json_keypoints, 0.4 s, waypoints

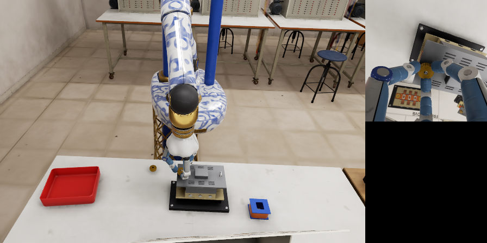R 503 -92 129, -1 0 -100, 41 91 0, 20, tips 0 -18 146, 16 8 146, -15 8 146. Base. Camera 1026 -202 703, -79 16 -59, 18 98 3
{"arm": {"points": [504.0, -92.4, 249.3, 494.9, -110.0, 129.3, 511.1, -73.7, 129.3], "thumb": [0.0, -18.2, 146.3], "index": [15.8, 8.4, 145.5], "middle": [-15.4, 8.5, 145.8]}, "base": [0.0, 0.0, 0.000]}

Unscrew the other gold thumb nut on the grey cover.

{"arm": {"points": [504.4, -90.9, 250.0, 510.1, -100.8, 129.9, 496.7, -78.7, 130.2], "thumb": [0.0, -4.2, 140.3], "index": [0.6, -0.4, 136.9], "middle": [1.8, 0.2, 136.2]}, "base": [-0.7, 0.6, 0.000]}
